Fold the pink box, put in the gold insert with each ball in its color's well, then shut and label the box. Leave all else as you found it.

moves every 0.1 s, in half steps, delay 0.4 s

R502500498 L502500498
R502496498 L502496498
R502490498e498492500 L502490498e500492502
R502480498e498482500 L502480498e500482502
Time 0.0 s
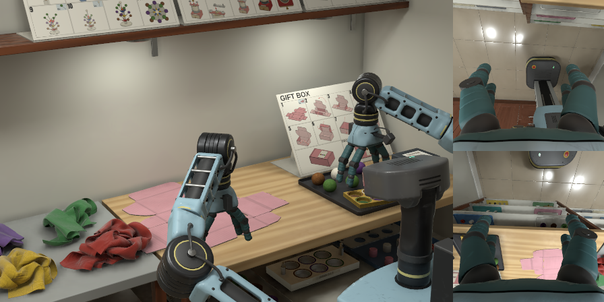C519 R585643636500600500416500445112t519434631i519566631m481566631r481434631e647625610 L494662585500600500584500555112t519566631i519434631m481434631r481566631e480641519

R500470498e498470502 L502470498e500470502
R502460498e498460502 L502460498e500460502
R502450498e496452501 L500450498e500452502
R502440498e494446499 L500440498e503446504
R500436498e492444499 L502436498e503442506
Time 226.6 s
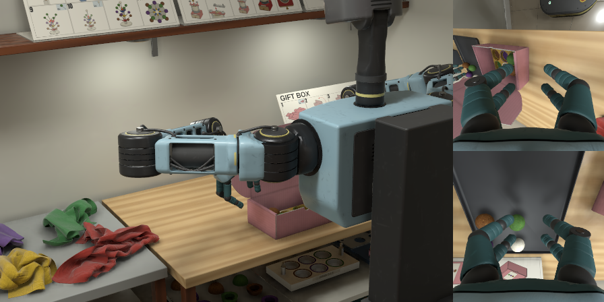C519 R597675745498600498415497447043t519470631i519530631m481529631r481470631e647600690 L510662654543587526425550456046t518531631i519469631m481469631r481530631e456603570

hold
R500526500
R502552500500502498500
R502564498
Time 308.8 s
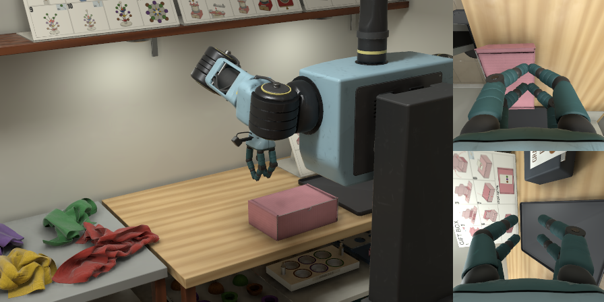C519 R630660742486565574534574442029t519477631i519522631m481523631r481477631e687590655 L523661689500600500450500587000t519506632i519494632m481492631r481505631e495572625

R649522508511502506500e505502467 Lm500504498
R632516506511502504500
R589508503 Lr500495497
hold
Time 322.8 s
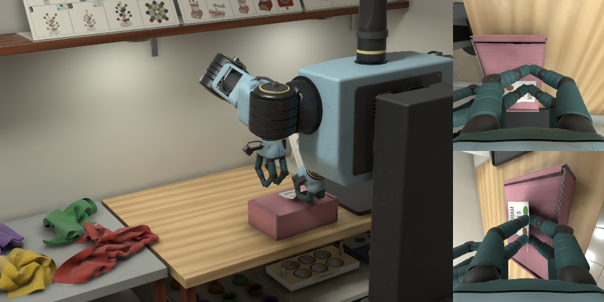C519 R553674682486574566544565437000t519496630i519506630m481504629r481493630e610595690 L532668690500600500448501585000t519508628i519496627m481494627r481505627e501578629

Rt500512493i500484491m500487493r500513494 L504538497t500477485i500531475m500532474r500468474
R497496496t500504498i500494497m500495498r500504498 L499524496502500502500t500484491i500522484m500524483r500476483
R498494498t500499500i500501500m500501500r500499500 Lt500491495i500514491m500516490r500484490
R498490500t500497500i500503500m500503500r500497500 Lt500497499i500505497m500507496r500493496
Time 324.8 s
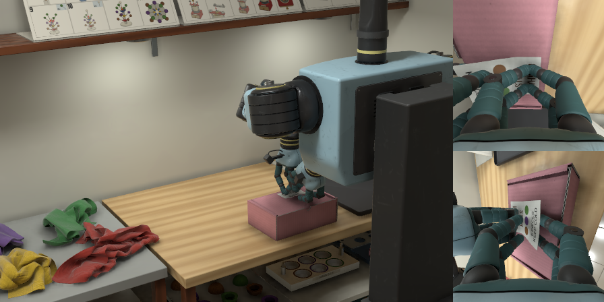C519 R552672683485574566544565438020t519484631i519520631m481516631r481484631e610594690 L545678698500600500447500585000t519506628i519496628m481495629r481504628e520596631

R523492466493500495500r500501500 Lt500478487i500531476m500534474r500467474
R525492462491500493500i500500499 Lt500484491i500524484m500527482r500475482
R525492462491500493500 L497508496t500490495i500515491m500519489r500483490
R523492462491500493500 Lt500497499i500506497m500509496r500492496
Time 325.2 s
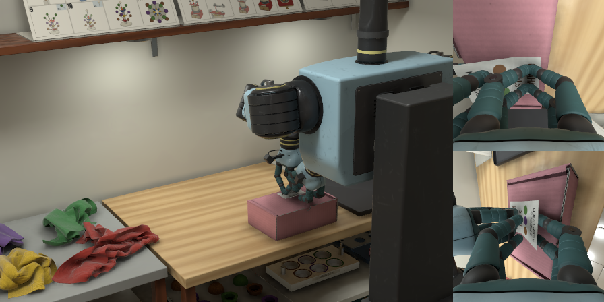C519 R553672682486574566544564437017t519484631i519517632m481516631r481482632e611594690 L545678698500600500447500585000t519506628i519497628m481494629r481504629e520596631

R525492464491500493500t500497500i500504499m500503501r500498500 Lt500502501i500498501m500501500r500501500
R537484480483500494500t500488500i500512500m500512501r500489500 Lt500499500i500502499m500505498r500496498
R555478504471498496500m500512500 Lt500488494i500518489m500520489r500480488
R568468522462496500500e640440517 Lt500479487i500531477m500532476r500468476
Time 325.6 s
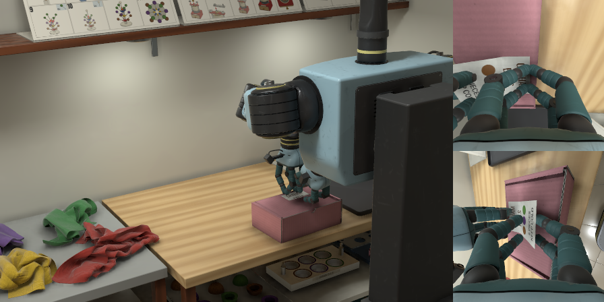C519 R556672678487577562546560435016t519484631i519516632m481516631r481483632e612594690 L545678698501600500447500585000t519506629i519496629m481494629r481504629e520595631

R577464529456494503500e662430502 Lt500477485i500533474m500535473r500465472
R578460535454494501500e676434484 Li500532475r500466473
R579458543453494499500 Lt500478486m500535474
R574456560457496496500 Li500532475
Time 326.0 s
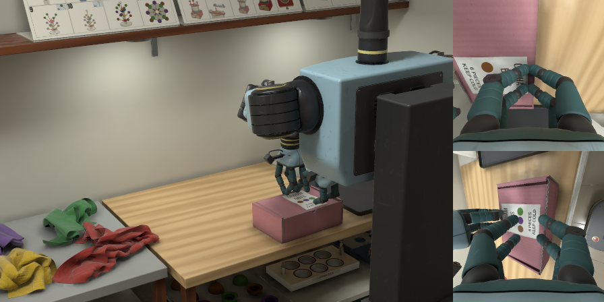C519 R562670674490583555548553430033t519475631i519525631m481524631r481476632e618592692 L545678698500600500447500585000t518507629i519495629m481494629r481505629e520596631

R567456579461498494500 Lt500477486i500533475r500465473
R557456597464500491500 Lm500536474
R548456606468500487500
R545456610472500486500 Lr500465473
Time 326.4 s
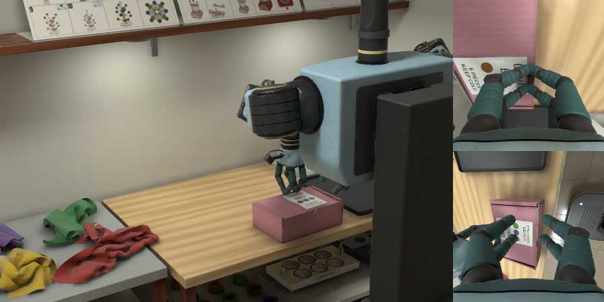C519 R575664679488594533551534421039t519472631i519528631m481528631r481472632e645582690 L545678698500600500447500585000t518506628i519496628m481495629r481504629e520596631

R543458609475500484500 Lt500478486i500532474m500535473r500466473
R533468582482500489500 Lt500482489i500527480m500530479r500471478
R519482548 Lt500488493i500519487m500522486r500478486
Lt500494497i500510494m500513493r500487493
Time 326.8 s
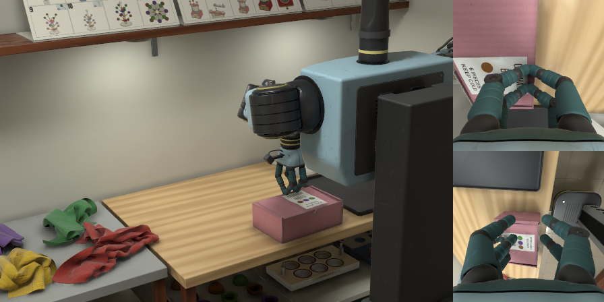C519 R585657692492599512552515416039t519472631i519528631m481528631r481472632e662578683 L545678698500600500447500585000t518506628i519496629m481495629r481504629e520596631

R501498504 Lt500501500i500501499m500503498r500497498
Lt500503501i500498501m500499500r500501500
Lt500494497i500510495m500512494r500489494
Lt500483491i500524484m500526484r500475483
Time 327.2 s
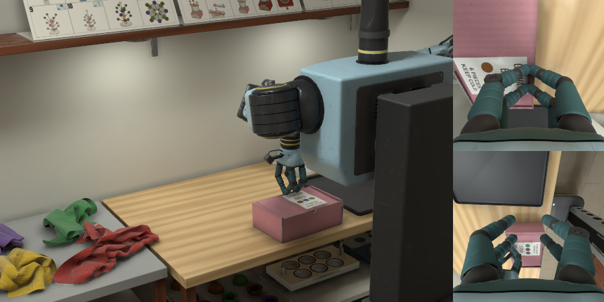C519 R591652706498600501553502415039t519472631i519528631m481528631r481472632e662576683 L545678698500600500447500585000t518506628i519496629m481495629r481504629e520596631

Lt500478487i500530477m500533477r500468476
Lt500481490i500524483m500528482r500473482
R500500498 Lt500485493i500519489m500523487r500478487
Lt500488496i500513494m500518492r500483492
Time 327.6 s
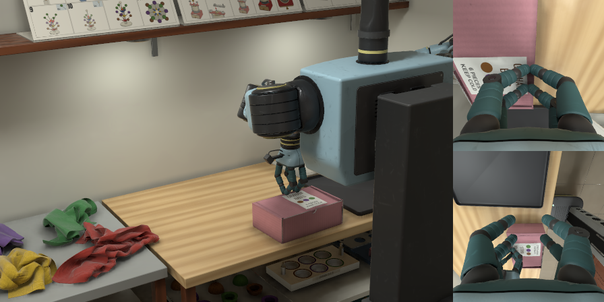C519 R592651708499600500553501415039t519472631i519528631m481528631r481472632e662576683 L545678698500600500447500585000t518508629i519495628m481493629r481505629e520596631

Lt500492498i500508497m500513496r500488496
R498500500 Lt500496500i500503500m500507499r500494499
Lt500496499i500504499
Lt500495499i500505498r500492498
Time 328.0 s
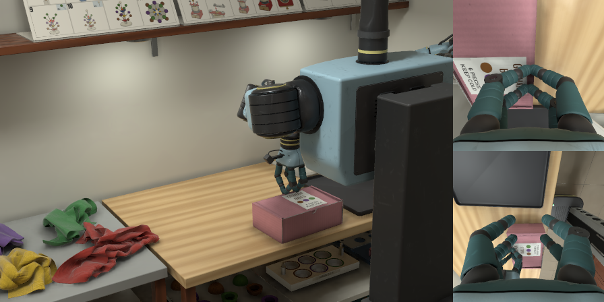C519 R592652708499600500553501415039t519472631i519528631m481528631r481472632e662576683 L545678698500600500447500585000t518508629i519498627m481494628r481504628e520596631

L499504494m500508497
L503488495t500494498i500507497m500509497r500491497
L511478490t500493497i500508497m500511496r500490496
L520474475t500495498i500506498m500509497r500492497
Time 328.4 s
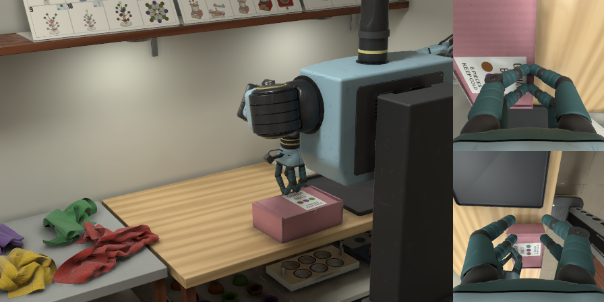C519 R592652708499600500553501415039t519472631i519528631m481528631r481472632e662576683 L545678698500600501447500585000t518508630i519496629m481494630r481505630e520596631

L528476455t500494498i500507497m500510496r500490496
L533486438500502500500t500493497i500509496m500511495r500489495
L526492447i500511495m500513494r500487494
Lt500492496i500512494m500514493r500486493
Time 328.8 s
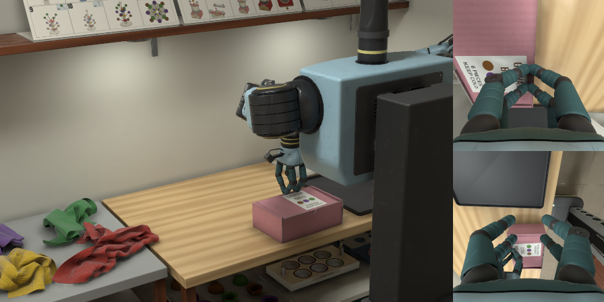C519 R591652708499600500553501415039t519472631i519528631m481528631r481472632e662576683 L545677698500600500447500585000t518507631i519495630m481494631r481505631e519595631

Lt500491495i500513493m500516492r500485492
Lt500490495i500514492m500517491r500484491
Lt500497499i500505498m500507497r500493497
Lt500499499i500501499m500504498r500496498
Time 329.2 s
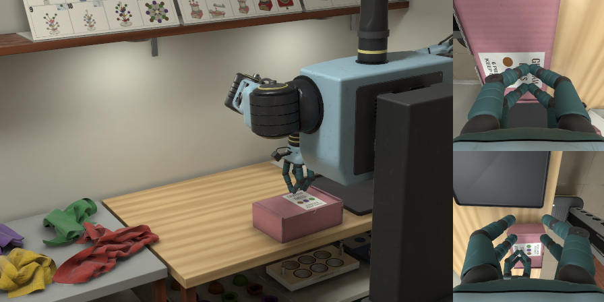C519 R592652708499600500553501415039t519472631i519528631m481528631r481472632e662576683 L550674691499600501448499585000t518507631i519495630m481494631r481505631e512589631

Lt500499499m500504498r500496498
Lm500504498r500496498
R499498496 L502504490
R499498496500500498500 L511514476
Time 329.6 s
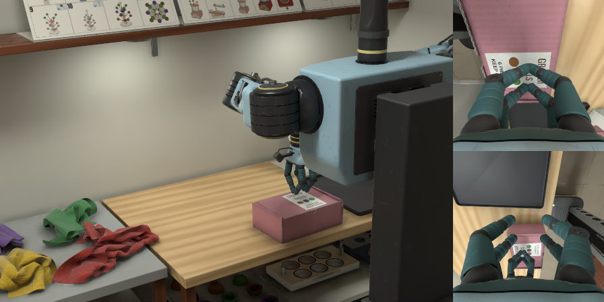C519 R592652708499600500553501415039t519472631i519528631m481528631r481472632e662576683 L551674690500600500448500585000t518507631i519495630m481493631r481505631e512588631

L512522472m500504498
L509528478r500496498
R499498496 L504524487
hold
L501496496m500504498r500497498
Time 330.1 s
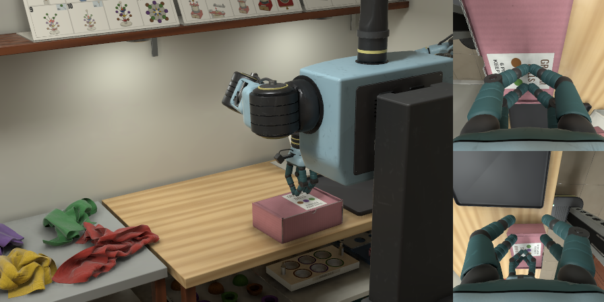C519 R592652708500600500553500415039t519472631i519528631m481528631r481472632e662576683 L552675688500600500448500585000t518508630i519494630m481493631r481506631e511588631

L501482496t500493497i500511495m500512494r500488494
L508472485t500483490i500525484m500526483r500474483
L516468469500498500500t500480488i500529480m500530479r500469479
L524478456t500480488m500531478r500469478
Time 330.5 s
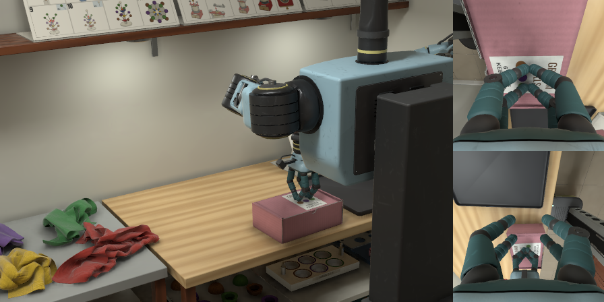C519 R591651708500600500553500415039t519472631i519528631m481528631r481472632e661576683 L553678687500600500448500585000t518508630i519494630m481493631r481506630e511590631

L525490452t500480488i500529479m500532478r500469477
L522504460t500479488i500530478m500533477r500468477
L512516474t500478487i500531477m500534475r500467475
L504524487t500478486i500531476m500534474r500467474
